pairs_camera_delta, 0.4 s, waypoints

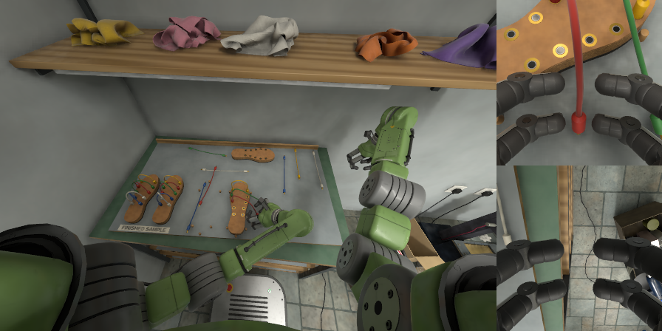R 492 4 740, 0 61 79, 100 5 -4, 21, tips 18 -18 131, 18 18 131, -18 19 131, -18 -19 131. L 26 202 726, -52 10 85, 65 -60 47, 21, tips 19 18 130, 18 -19 131, -18 -19 131, -18 19 131. Base. Camera 733, 0 -62 -78

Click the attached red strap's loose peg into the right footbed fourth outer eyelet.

R: position x=+0 y=+0 z=+0 grip=+1 thumb thumb_x=+0 thumb_y=-1 thumb_z=+0 index index_x=+0 index_y=+1 index_z=+0 middle middle_x=+0 middle_y=+1 middle_z=+0 ring ring_x=+0 ring_y=-1 ring_z=+0 | L: position x=-3 y=+0 z=+4 rotation rx=+0.1 ry=+0.1 rz=+0.1 grip=-1 thumb thumb_x=+0 thumb_y=-3 thumb_z=+0 index index_x=+0 index_y=+2 index_z=+0 middle middle_x=+0 middle_y=+2 middle_z=+0 ring ring_x=+0 ring_y=-2 ring_z=+0 | base forward=+0 left=+0 turn_left=+0.0
